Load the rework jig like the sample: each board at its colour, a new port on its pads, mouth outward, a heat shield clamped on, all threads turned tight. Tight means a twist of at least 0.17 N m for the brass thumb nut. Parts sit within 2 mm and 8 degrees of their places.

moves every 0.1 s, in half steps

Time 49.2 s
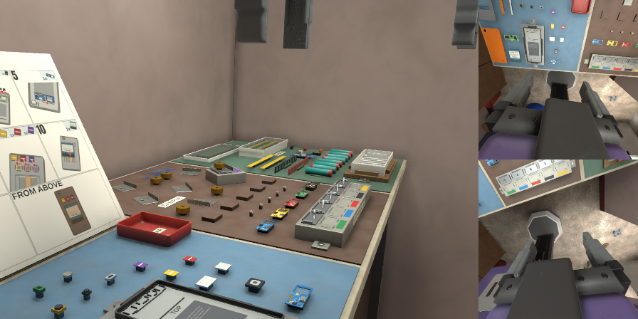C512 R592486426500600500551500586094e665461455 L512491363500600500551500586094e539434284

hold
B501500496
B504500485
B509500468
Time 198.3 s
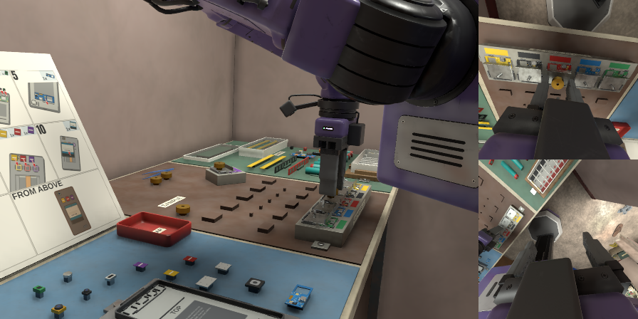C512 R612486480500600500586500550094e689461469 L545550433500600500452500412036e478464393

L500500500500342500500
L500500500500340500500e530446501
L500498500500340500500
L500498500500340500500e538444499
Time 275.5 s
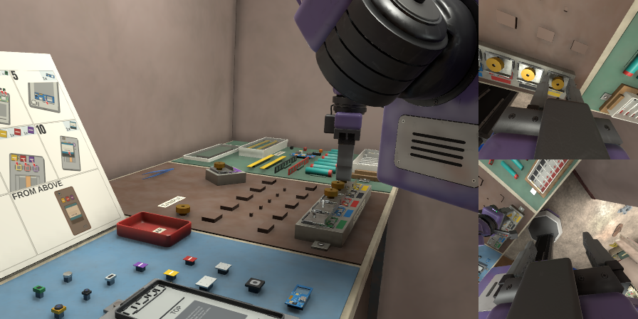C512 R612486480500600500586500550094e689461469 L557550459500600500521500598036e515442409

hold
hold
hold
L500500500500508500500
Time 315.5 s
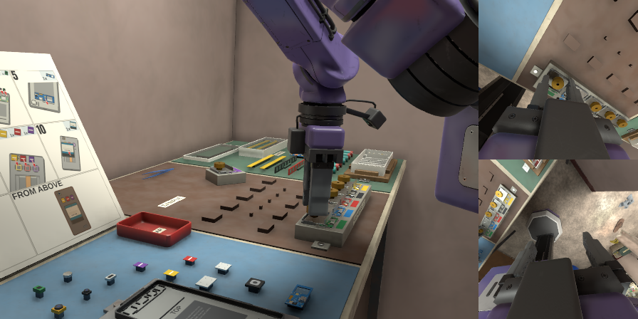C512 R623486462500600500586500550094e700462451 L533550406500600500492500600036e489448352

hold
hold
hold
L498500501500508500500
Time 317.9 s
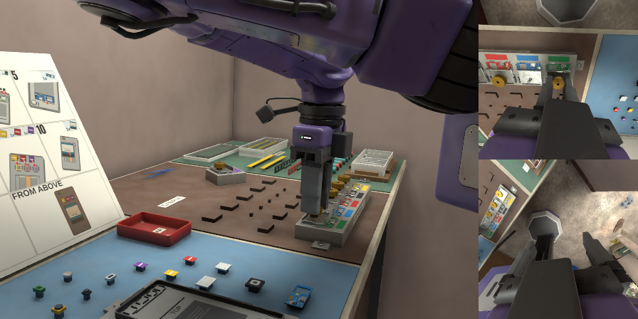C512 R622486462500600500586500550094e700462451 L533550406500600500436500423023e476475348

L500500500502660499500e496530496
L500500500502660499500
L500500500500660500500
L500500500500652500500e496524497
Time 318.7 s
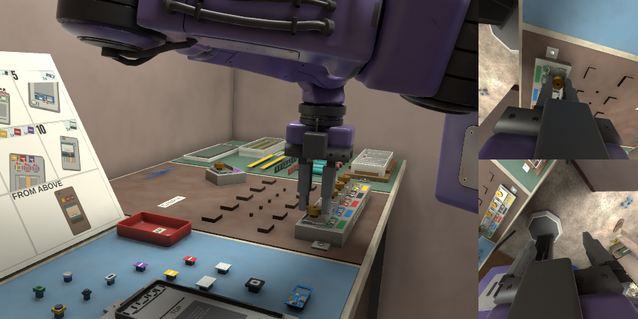C512 R622486462500600500586500550094e700462451 L533550406500600500407500536023e475482347

hold
hold
L500500500500500500513
hold
hold
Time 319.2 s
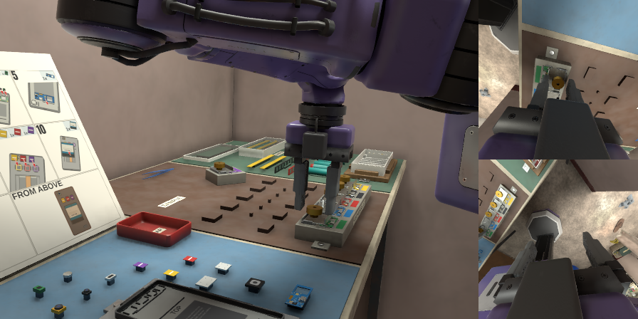C512 R622486462500600500586500550094e700462451 L533550406500600500407500537036e475482347

hold
L500500500500474500500
L500500500500428500500
L500500500500384500500e499486498
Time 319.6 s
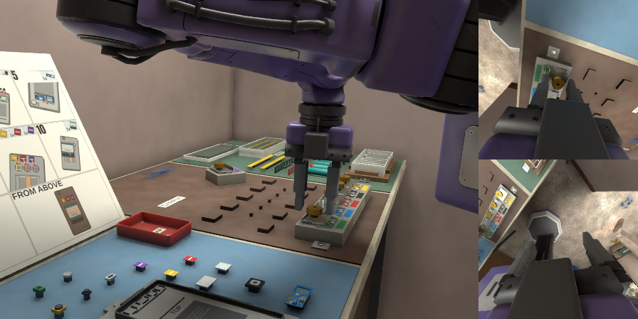C512 R622486462500600500586500550094e700462451 L533550406500600500405500531036e476481347

L500500500500356500500
L500500500500346500500
L500500500500342500500e503476501
L500500500500340500500
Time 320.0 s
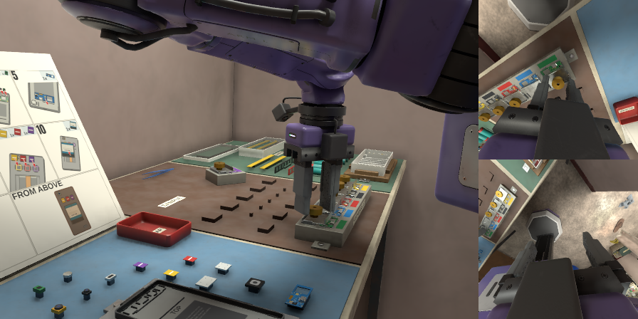C512 R622486462500600500586500550094e700461451 L533550406500600500415500448036e476477348

L500500500500340500500
L500498500500340500500e503476501
L500498500500342500500
L500498500499340498500
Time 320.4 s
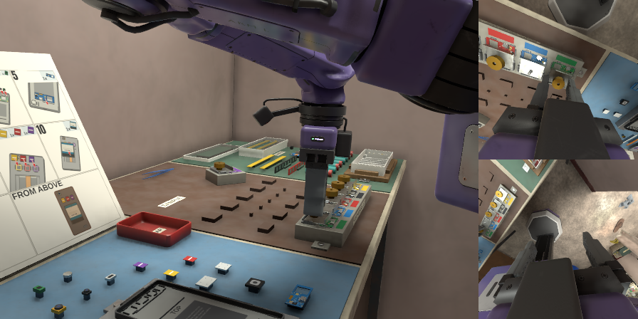C512 R622486462500600500586500550094e700461451 L533550406500600500475500403036e477473348

L499500498499340498500e507474501
L500500500500340500500
L500500500500342500500
L500500500500342500500e512468505
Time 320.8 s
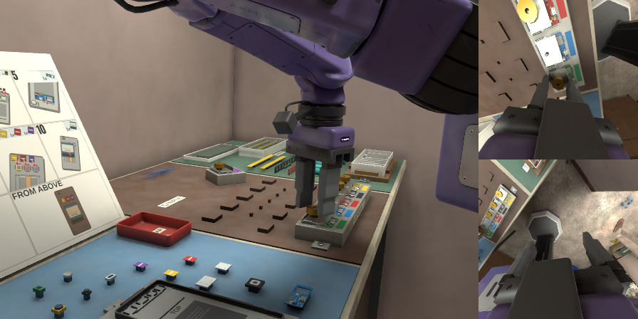C512 R622486462500600500586500550094e700461451 L533550406500600500566500425036e478468349

L500500500500342500500
L500500500499340498500e513468504
L500500500499340498500
L500500500499340498500e516464505
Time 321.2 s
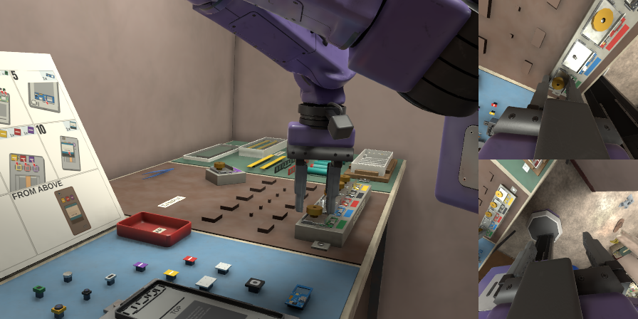C512 R622486462500600500586500550094e700462451 L533550406500600500600500503036e480463349

L500498500500340500500
L500498500500342500500e520458508
L500498500500342500500
L500500500500342500500e527454509
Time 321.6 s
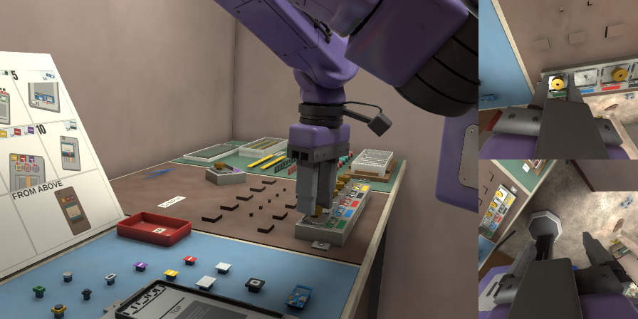C512 R622486462500600500586500550094e700461451 L533550406500600500562500578036e484456351

L500500500500340500500
L500500500500366500500e526460507
L500500500500412500500
L499500498500458500476
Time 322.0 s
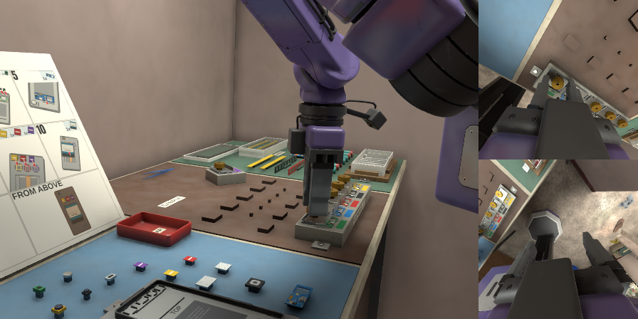C512 R623486462500600500586500550094e700461451 L533550406500600500497500600036e488449352

hold
hold
hold
L500500500502526499500
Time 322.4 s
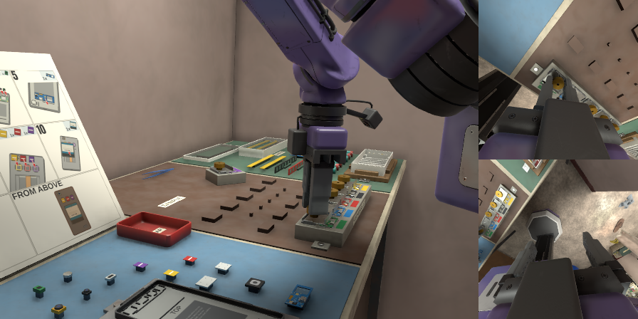C512 R623486462500600500586500550094e700462451 L533550406500600500485500599023e489449352

L500500500502572499500e483526493
L500500500502616499500
L500500500502644499500e470550488
L500500500500654500500e468554489
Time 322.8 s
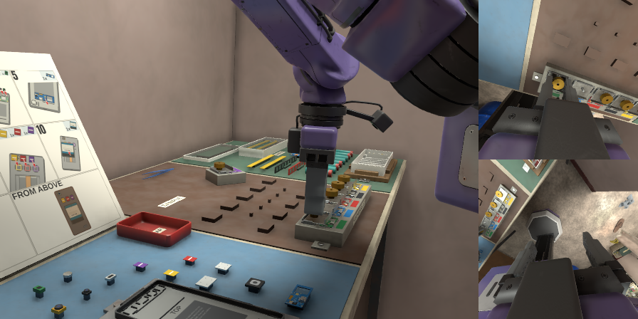C512 R622486462500600500586500550094e700461451 L533550406500600500524500597023e486453351

L500500500500658500500
L500500500500658500500e475550490
L500500500500658500500
L500500500500660500500e479544490
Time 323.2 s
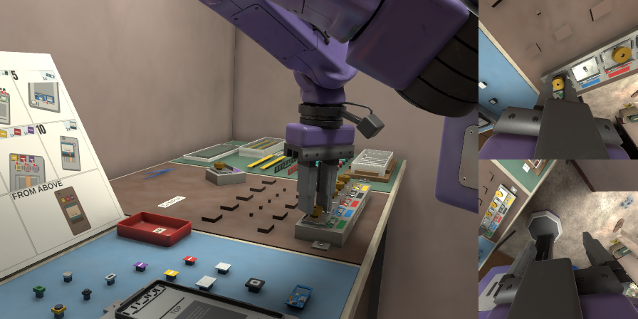C512 R622486462500600500586500550094e700462451 L533550406500600500589500545023e481461350

L500500500500660500500
L500500500500660500500
L500500500500658500500e486538494
L500500500500658500500
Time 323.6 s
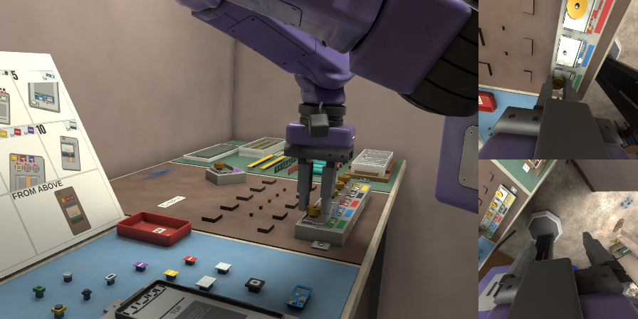C512 R622486462500600500586500550094e700462451 L533550406500600500592500460023e479467349

L500500500500660500500
L500500500500660500500e488534495
L500500500500660500500
L500500500500658500500
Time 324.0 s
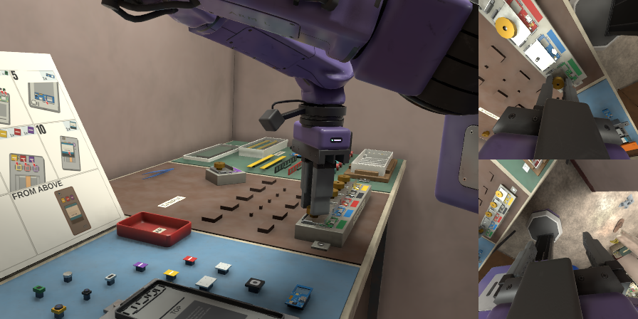C512 R622486462500600500586500550094e700461451 L533550406500600500518500402023e477472348

L500500500500660500500e494528496
L500500500500660500500
L500500500500660500500
L500500500502658499500e495528494
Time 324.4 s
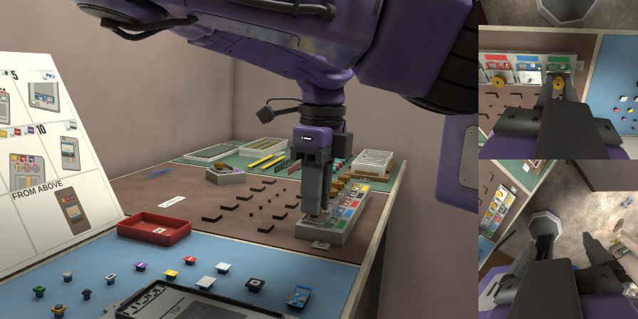C512 R622486462500600500586500550094e700462451 L533550406500600500436500423023e476476348

L500500500502658499500
L500500500502660499500e495532494
L500500500500660500500
L500500500500634500500
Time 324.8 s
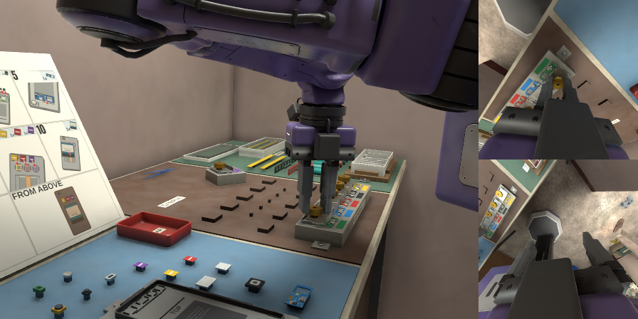C512 R622486462500600500586500550094e700461451 L533550406500600500400500500023e476480347

L500500500500586500500
hold
hold
hold
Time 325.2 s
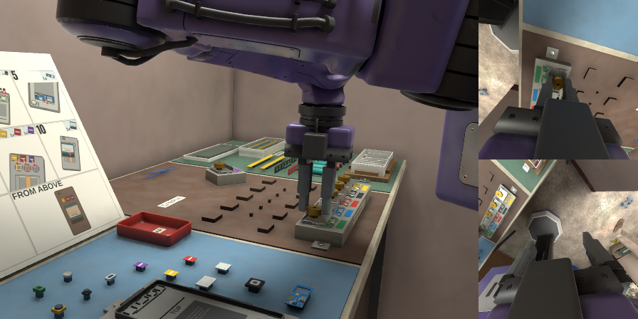C512 R622486462500600500586500550094e700461451 L533550406500600500407500536023e475482347

L500500500500502500500
hold
hold
L500500500500500500513
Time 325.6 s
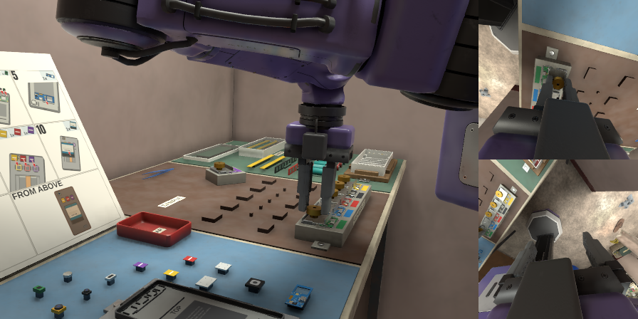C512 R622486462500600500586500550094e700461451 L533550406500600500407500537023e475482347

hold
hold
hold
L500500500500492500500
L500500500500454500500
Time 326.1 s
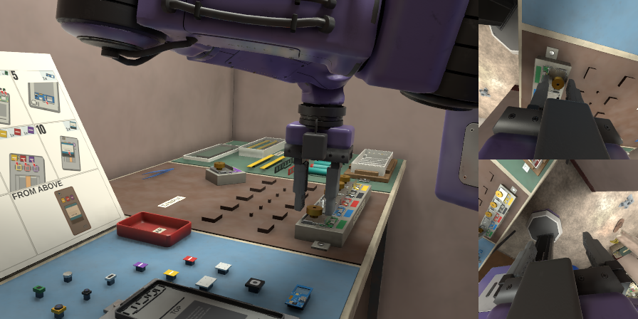C512 R622486462500600500586500550094e700461451 L533550406500600500407500536036e475482347

L500500500500408500500e499492498
L500500500500372500500
L500500500500356500500
L500500500500350500500
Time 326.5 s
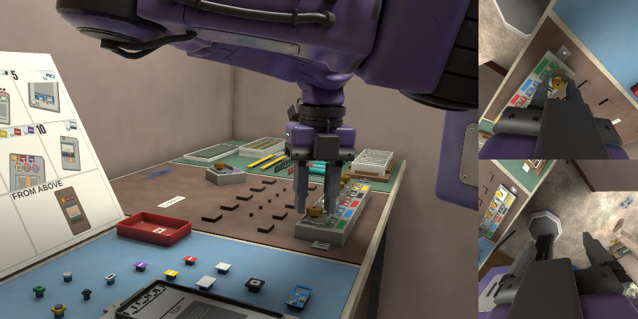C512 R622486462500600500586500550094e700461451 L533550406500600500401500490036e476479347

L500498500500348500500e505476502
L500498500500348500500
L500498500500348500500e505478502
L500500500500348500500
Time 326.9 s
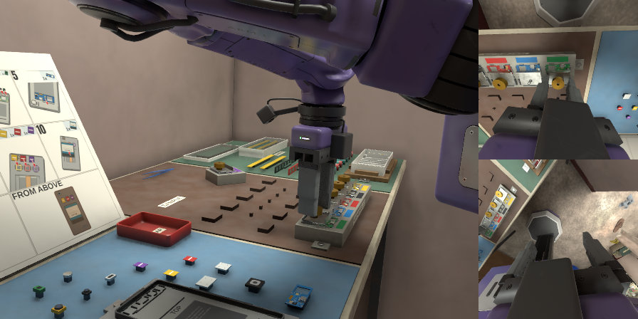C512 R622486462500600500586500550094e700462451 L533550406500600500449500414036e476475348

L500500500500348500500e504480503
L500500500500346500500
L500500500499346498500
L500500500499346498500e508472503
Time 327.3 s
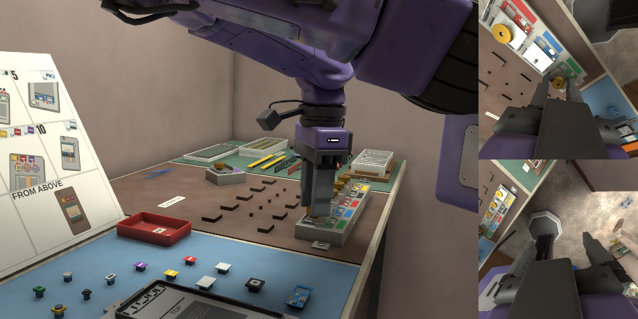C512 R622486462500600500586500550094e700461451 L533550406500600500530500405036e477471348

L500500500500348500500
L500500500500348500500e509470504
L500500500500348500500
L500500500499348498500e512468505
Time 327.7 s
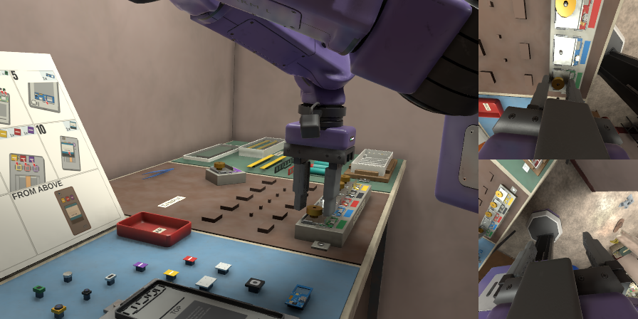C512 R622486462500600500586500550094e700461451 L533550406500600500591500458036e479466349

L500498500499348498500
L500498500499346498500e516466505
L500498500500354500500
L500500500500392500500
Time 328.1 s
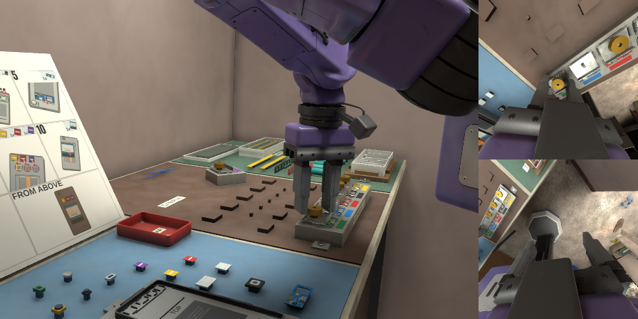C512 R622486462500600500586500550094e700462451 L533550406500600500595500530036e481461350

L500500500500438500476
hold
hold
hold
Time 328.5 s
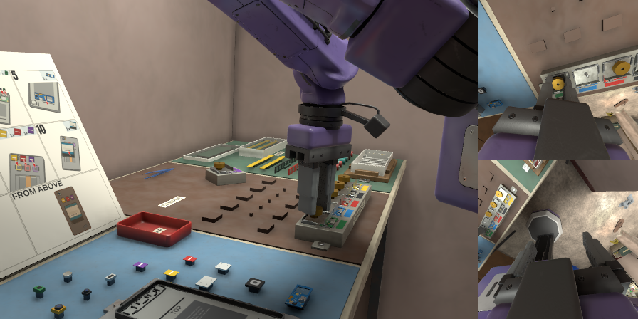C512 R622486462500600500586500550094e700462451 L533550406500600500578500563023e483458350

L500500500500508500500e495510498
L500500500500546500500e489520496
L500500500500590500500
L500500500500626500500e483536493
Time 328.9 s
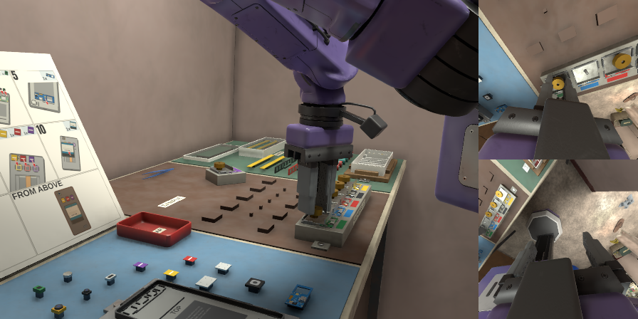C512 R622486462500600500586500550094e700461451 L533550406500600500589500547023e482460350

L500500500500642500500
L500500500500648500500e486538494
L500500500500650500500
L500500500500650500500e486538494
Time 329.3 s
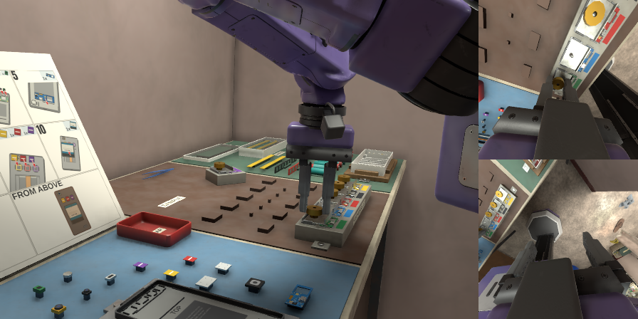C512 R622486462500600500586500550094e700462451 L533550406500600500595500470023e479466349

L500500500500650500500
L500500500500650500500
L500500500500650500500e490530494
L500500500500648500500
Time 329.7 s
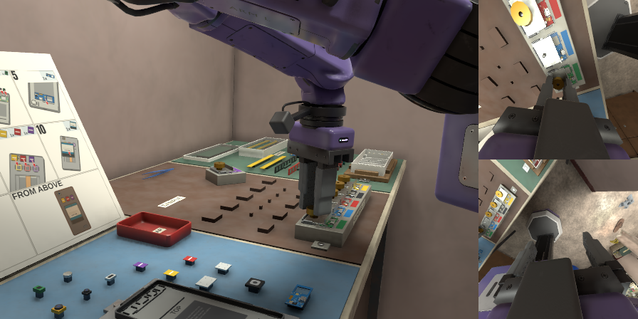C512 R622486462500600500586500550094e700461451 L534550406500600500543500410023e478471349

L498500501500650500500
L498500501500650500500e494526496
L498500501502650499500
L498500501502650499500
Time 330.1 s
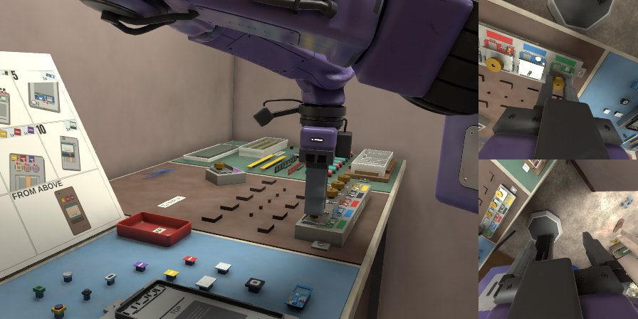C512 R623486462500600500586500550094e700462451 L534550406500600500463500407023e477475348

L498500501503650501500e495526494
L498500501503650501500
L498500501503650501500e495528494
L498500501502650499500
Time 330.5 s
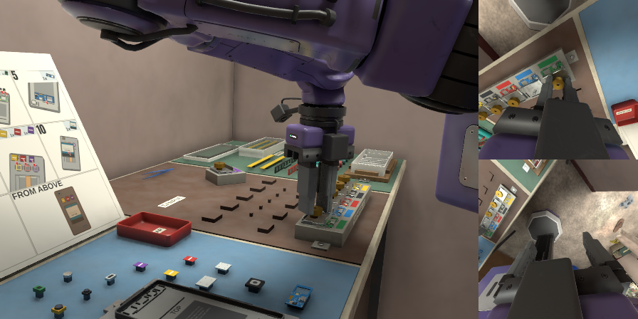C512 R623486462500600500586500550094e700462451 L533550406500600500411500454023e476479347

L499500503500642500500
L499500503500604500500
L501500502500560500500
hold
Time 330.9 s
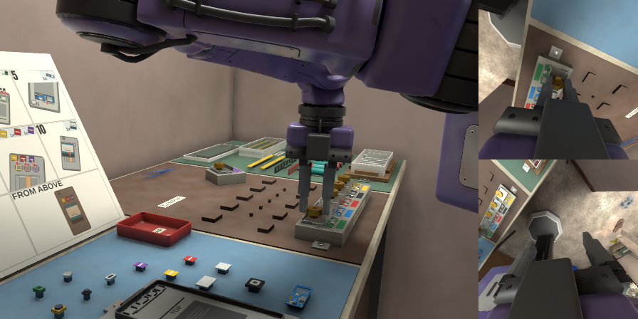C512 R622486462500600500586500550094e700462451 L533550406500600500403500525023e475481347

hold
hold
hold
L501500502500502500513
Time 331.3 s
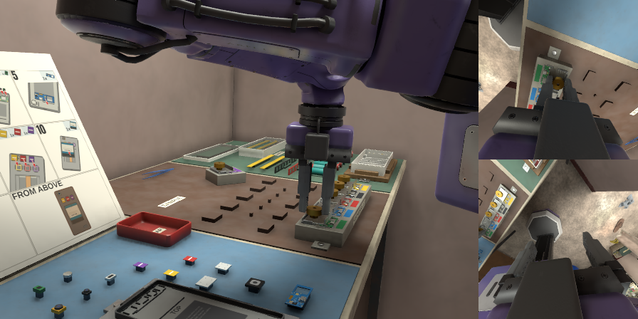C512 R622486462500600500586500550094e700462451 L533550406500600500404500528023e475481347

hold
L500500500
hold
L499492498
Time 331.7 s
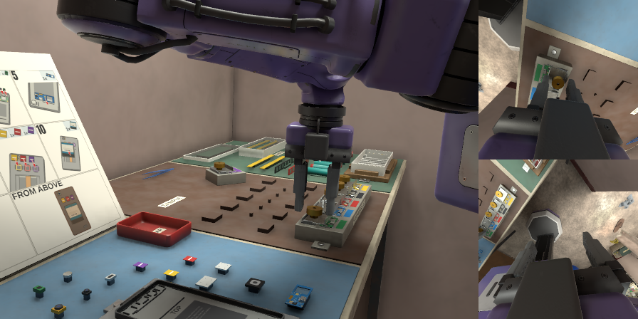C512 R622486462500600500586500550094e700462451 L533550406500600500404500529036e475481347

L500482500502496499500e498502492
L493470504502484499500
L481466507500464500500
L456470515500438500500
